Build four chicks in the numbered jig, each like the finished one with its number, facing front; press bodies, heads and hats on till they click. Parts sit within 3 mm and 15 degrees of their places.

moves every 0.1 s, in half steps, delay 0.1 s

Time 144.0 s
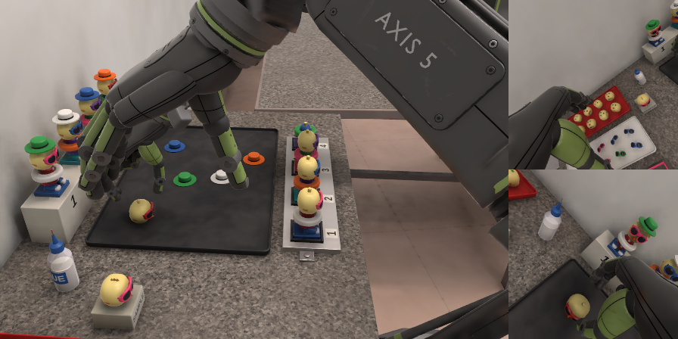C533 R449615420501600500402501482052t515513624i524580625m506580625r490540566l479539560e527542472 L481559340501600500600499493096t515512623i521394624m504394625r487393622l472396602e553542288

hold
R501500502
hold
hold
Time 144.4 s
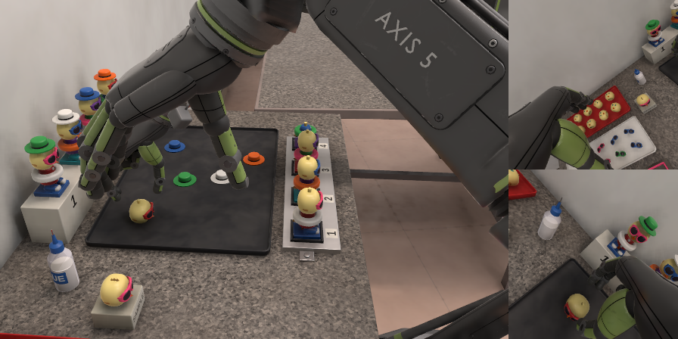C533 R448616420501600500402501482052t515513624i524580625m506580625r490540566l479539560e527542472 L481559340501600500600499493096t515512623i521394624m504394625r487393622l472396602e553542288

R504498503
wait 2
R504520503
R504540503
R504544503
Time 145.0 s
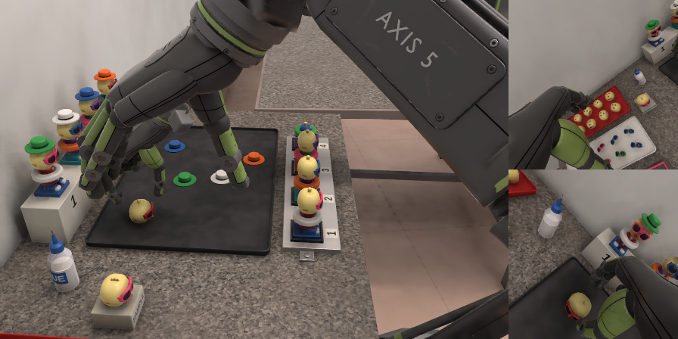C533 R449619420501600500402501482052t515513624i524580625m506580625r490540566l479539560e527543472 L481559340501600500600499493096t515512623i521394624m504394625r487393622l472396602e553542288

R501530502t500505500i500495500m500495500
R501516502
Rt500505500
R504498503t500504500i500496500m500496500
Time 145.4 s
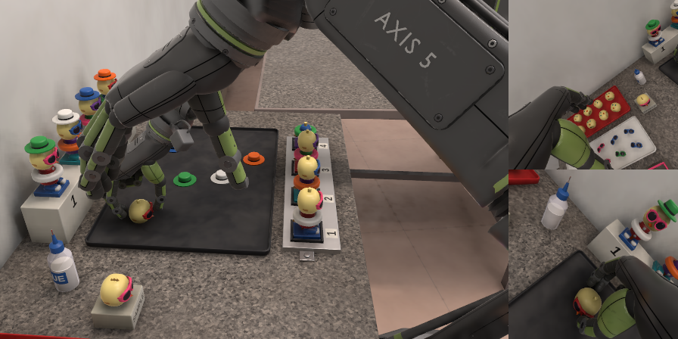C533 R448625420501600500402501482044t515517624i524576625m506576625r490540566l479539560e527548471 L481559340501600500600499493096t515512623i521394624m504394625r487393622l472396602e553542288

Rt500504500i500496500m500496500
Rt500504500i500496500m500496500
R503498501t500499500i500501500m500496500
Rm500499500
R504494503t501512498i499495499m500496499r500501499l500500499
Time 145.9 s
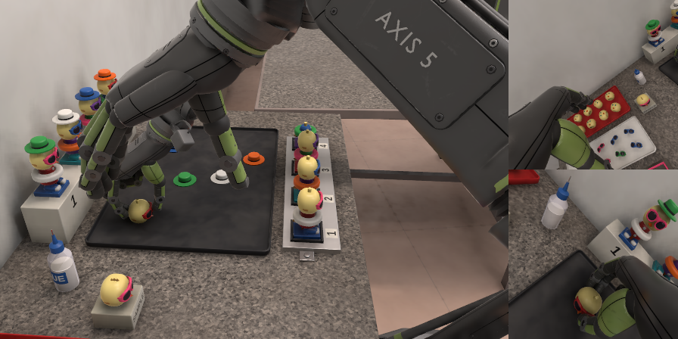C533 R449625420501600500402501482039t515518625i524573625m506572625r490540566l479539560e527548471 L481559340501600500600499493096t515512623i521394624m504394625r487393622l472396602e553542288

R510474506t502524494i499488498m500492497r500500497l500500497
R518450514t503532491i498485497m500487495l501500497e502458528
R537440531t502524494i499488498m500489496r500500497e507452555
R555440544t502525494i498486497m499487496r500500497l501501497e517458581
